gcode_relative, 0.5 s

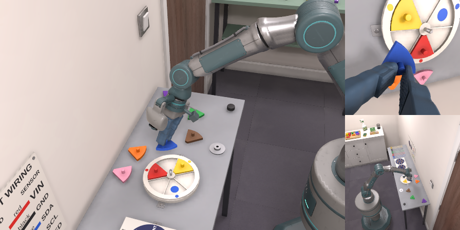R 677 32 99, 30 22 -93, 40 85 33, 10. Camera 466 822 910, 16 -74 -65, -98 -18 -4

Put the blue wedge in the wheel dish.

G91 G1 X-40.8 Y109.2 Z-21.4 A2.2 B1.0 C3.2 S5.6
